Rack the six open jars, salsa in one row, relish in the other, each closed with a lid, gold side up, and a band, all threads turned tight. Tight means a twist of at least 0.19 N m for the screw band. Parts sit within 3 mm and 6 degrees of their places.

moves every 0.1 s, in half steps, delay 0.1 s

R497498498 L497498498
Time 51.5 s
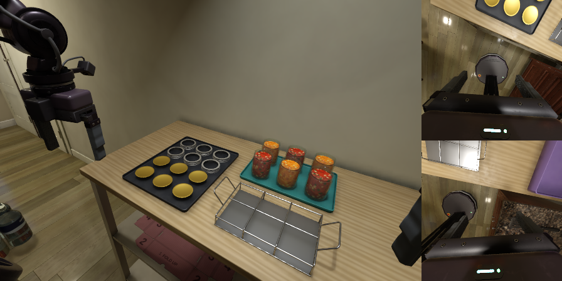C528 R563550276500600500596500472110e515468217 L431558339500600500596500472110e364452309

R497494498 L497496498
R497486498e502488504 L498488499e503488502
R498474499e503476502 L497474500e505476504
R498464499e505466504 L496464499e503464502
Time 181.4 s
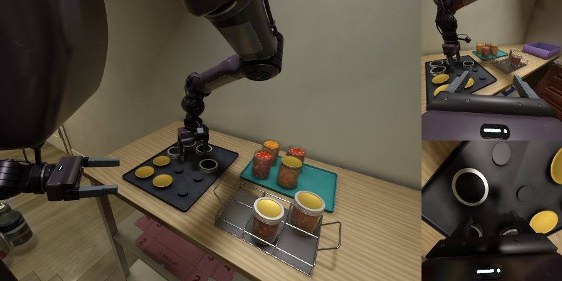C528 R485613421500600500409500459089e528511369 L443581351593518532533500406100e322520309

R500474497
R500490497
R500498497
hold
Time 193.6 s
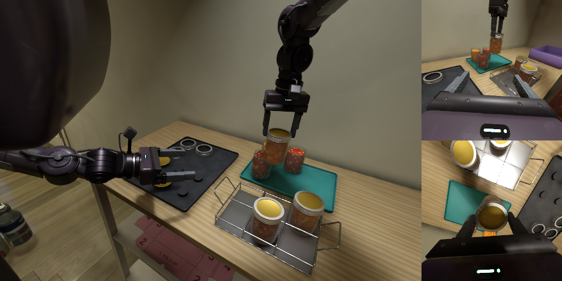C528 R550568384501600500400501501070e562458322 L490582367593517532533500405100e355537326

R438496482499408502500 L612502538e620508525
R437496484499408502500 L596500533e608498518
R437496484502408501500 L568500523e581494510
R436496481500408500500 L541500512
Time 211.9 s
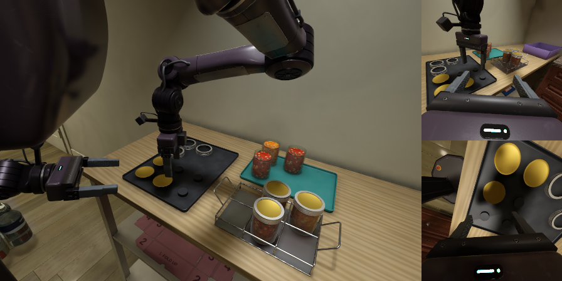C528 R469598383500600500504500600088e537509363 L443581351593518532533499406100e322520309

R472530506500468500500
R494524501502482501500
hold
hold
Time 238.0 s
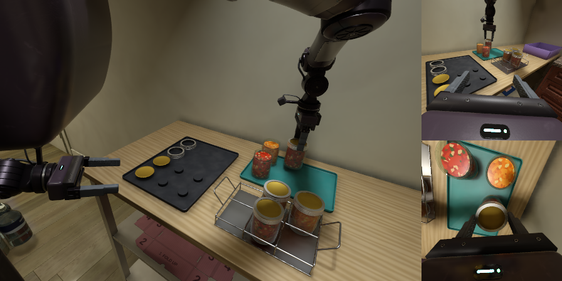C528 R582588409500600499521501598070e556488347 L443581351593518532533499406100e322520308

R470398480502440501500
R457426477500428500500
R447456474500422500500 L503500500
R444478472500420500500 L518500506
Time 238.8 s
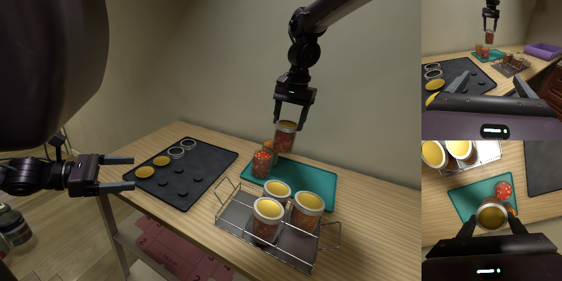C528 R562568399500600500422500562070e563474330 L455581354593517532533499406100e327525313

R442496468500420500500 L621502540e595548551
R442496468500420500500 L625500541e606542549
R442496468499420502500 L625500541e613534544
R442496468499420502500 L624502543
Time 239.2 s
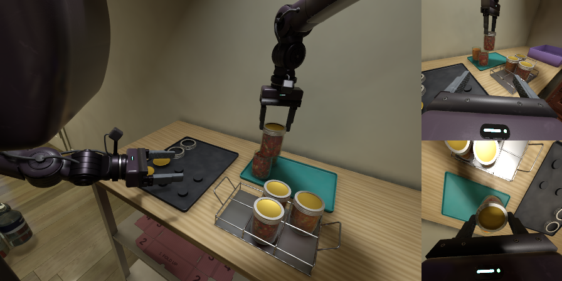C528 R550568393501600500400501505070e564471326 L482582364593517532533500406100e348535324

R443496469502420501500e502502491 L622502541
R443496469502420501500 L610500537
R442494470500420500500 L595500531
R442496468498420499500 L568500523
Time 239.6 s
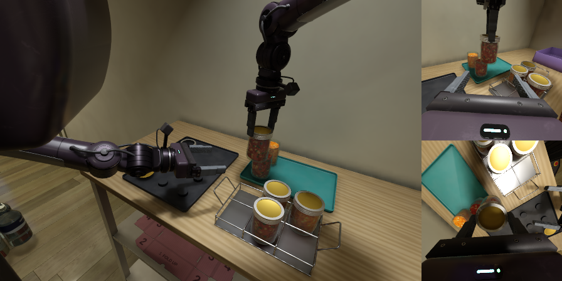C528 R538568387500600500416500446070e564470324 L509582373593517532533500406100e374540330

R440496469500420500500 L542500515
R439496468499418502500 L516500505
R440496469500420500500
R443496469500426500500
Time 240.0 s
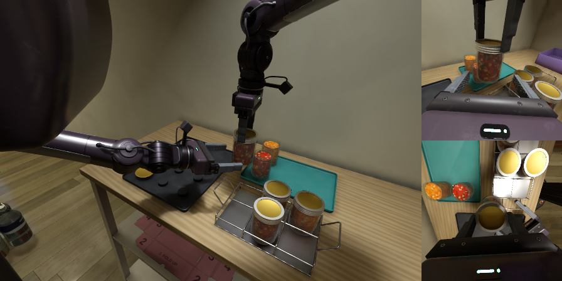C528 R525568380500600500464500407070e564470325 L518582376593518532533500406100e387539331

R449496471500434500500 L497500498
R462496478499452502500
R475496486499472502500
R488496493500486500500
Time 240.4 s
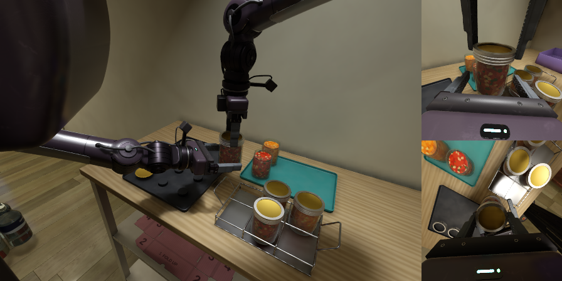C528 R515568375500600500507500400070e564471328 L517583376593518532533500406100e387539331

R495496496
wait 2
L497498498500500500460
L497498498500500500460
L500498497503500500460
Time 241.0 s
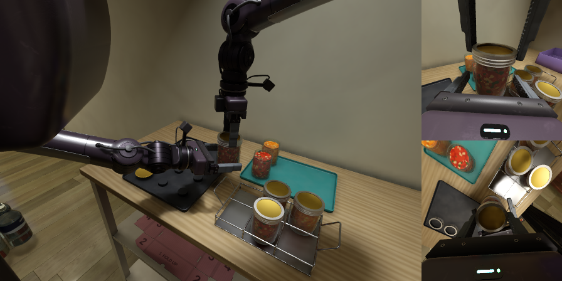C528 R514568375500600500511500401070e563472328 L517583376593518532533499406100e387539331

L500498497
L498498496500500500466
hold
hold
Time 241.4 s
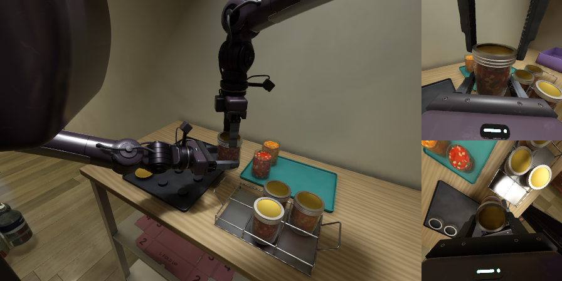C528 R514568375500600499511499401070e563472328 L518583376593518533533500406069e387539331

hold
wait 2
R500496497503532500500
R498496496503566500500
R497496498501590498500
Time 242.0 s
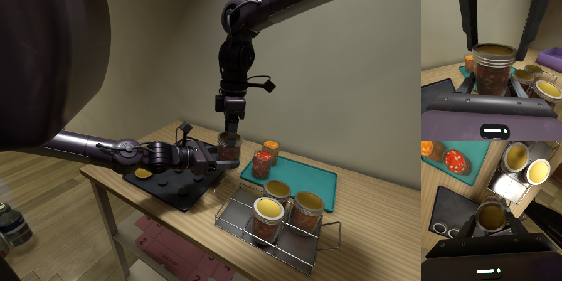C528 R514568375500600500494500400070e563472328 L518583376593518532533501406069e387539331

R497496498501602498500
R498496499503606500500
R500496497503608500500
R500496497501610498500
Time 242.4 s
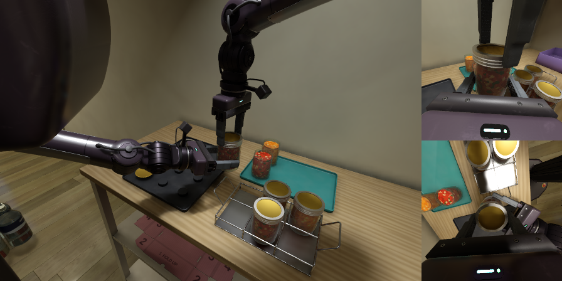C528 R514568375500600500426500433070e563472328 L518583376593517533533501406069e387539331

R498498496501610498500
R497498498501608498500
R497496498501608498500
R498496496501608498500e503508500
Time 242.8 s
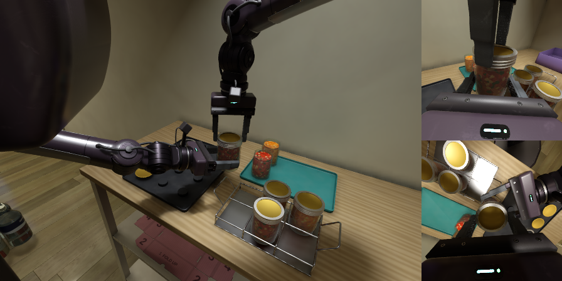C528 R514568375500600500401500510070e563472328 L517583376593517532533500406069e387539330

R498496496500608500500
R498496496500608500500
R498496496500610500500
R497496498500610500500
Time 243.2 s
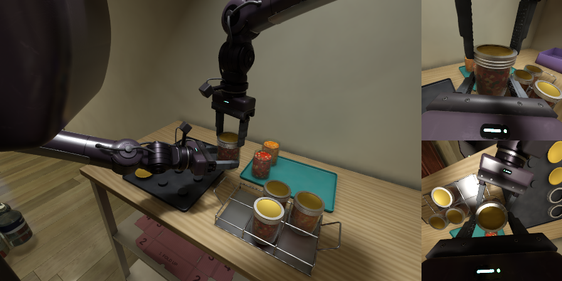C528 R514568375500600500441500580070e564472328 L517583376593517532533500406069e387539331

R497496498500608500500 L498498499
R497496498500608500500
R497496498500610500500
R497496498500610500500
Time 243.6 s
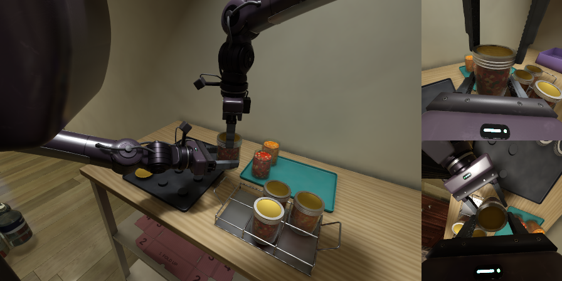C528 R514569375500600500520500598070e563472328 L517583376593517532533500406069e387539331

R497496498502608501500
R497496498502608501500
R497496498502608501500
R497496498502594501500
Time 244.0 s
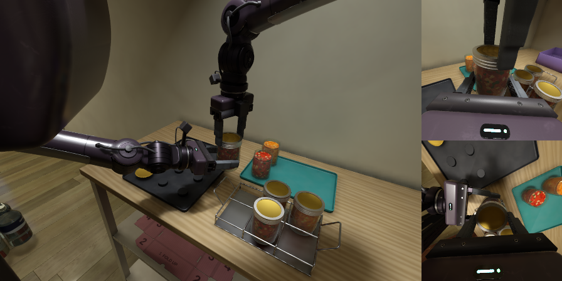C528 R514569375500600500586500551070e563472328 L517583376593518533533500406069e387539331

R497496498502578501500
R497496498500566500500
R497496498500556500500
R498496499502550501500
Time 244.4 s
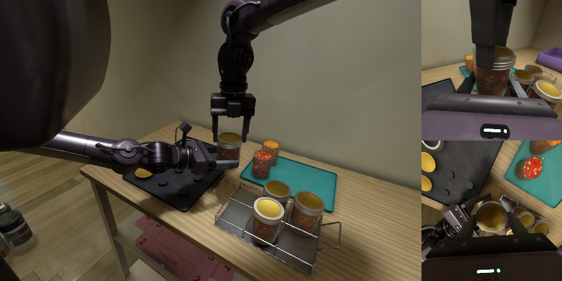C528 R514569375501600500600499496070e563472329 L517583376593517533533500406069e387539331

R498496499503544500500
R497496498503528500500
hold
hold
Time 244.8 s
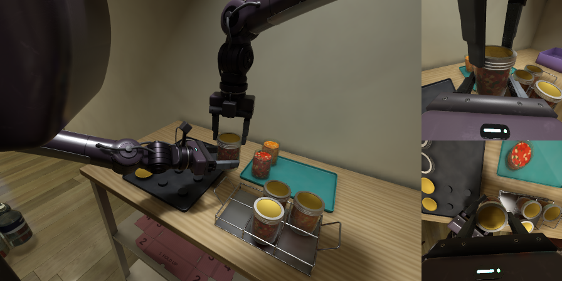C528 R514569375501600500595499470070e563472329 L517583376593517533533500406069e387539331

R498496499 L500498497500500500523
hold
hold
hold
L497498498
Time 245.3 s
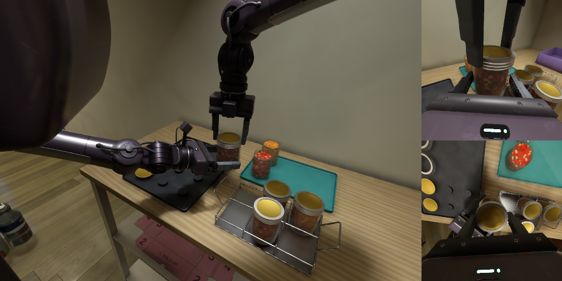C528 R514569375500600501595500470070e563472328 L518583376593517533533500406089e387539331

hold
R502496497e503510500
R519496505499500502500e501502488
R528494509
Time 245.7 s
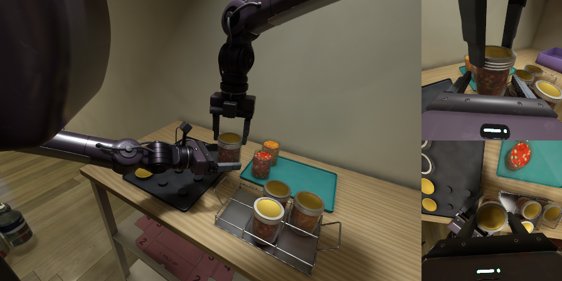C528 R515569375500600500595500470070e564473328 L517583376593517533533500406092e387539331

R486496489
R437496474
R461494485
R515494507
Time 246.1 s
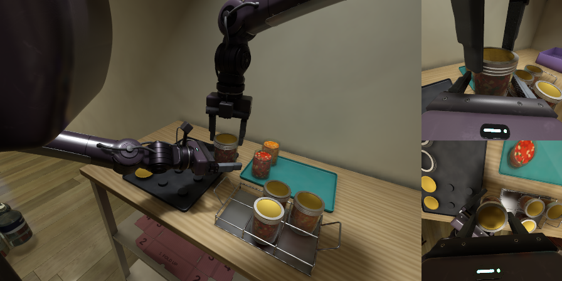C528 R510569373500600500595500470070e563474329 L518583376593517533533500406092e387539331

R547496514
R544498509
R487496490
R436496475
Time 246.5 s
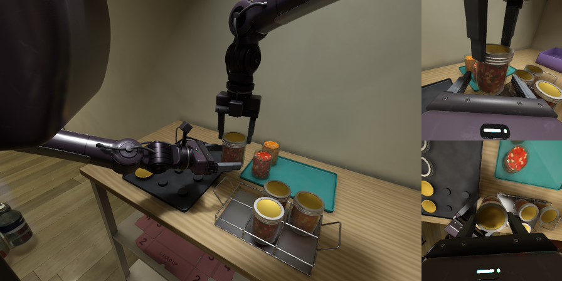C528 R518569376500600500595500469070e564471326 L518583376593518533533500406092e387539331

R458494485
R514494505
R546496515
R544496511
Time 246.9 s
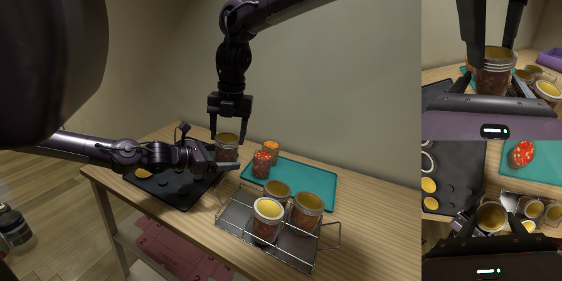C528 R514569375500600500595500470070e563473328 L517583376593517533533500406092e387539331

R489496491
R436496475
R458494485
R514494505
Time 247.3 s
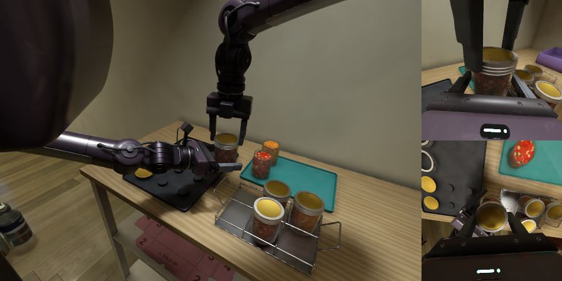C528 R510569374500600500595501470070e563474329 L518583376593518533533500406092e387539331

R547496514
R544498509
R487498490
R436496475
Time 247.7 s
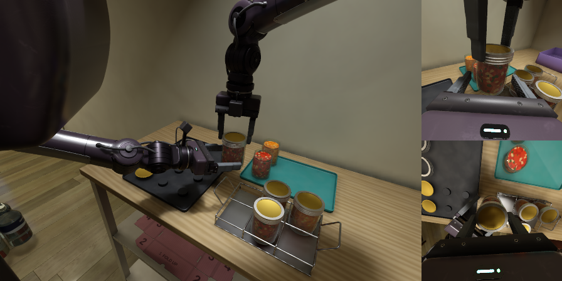C528 R518569376500600500595500469070e564471326 L518583376593518533533500406092e387539331

R460494487
R509494505
R525494507
hold
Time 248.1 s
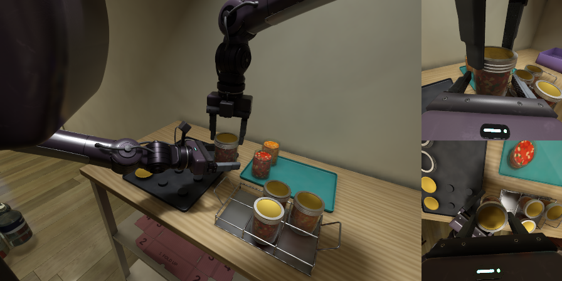C528 R513569375500600500595500470070e563473329 L517583376593517533533500406092e387539331

hold
hold
hold
hold
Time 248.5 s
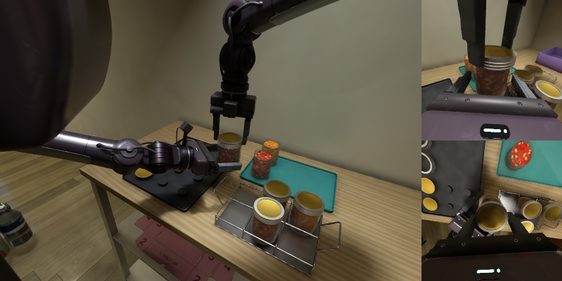C528 R514569375500600500595500470070e564472328 L518583376593518533533500406092e387539331

R496496499
L497498498
R497496498
hold
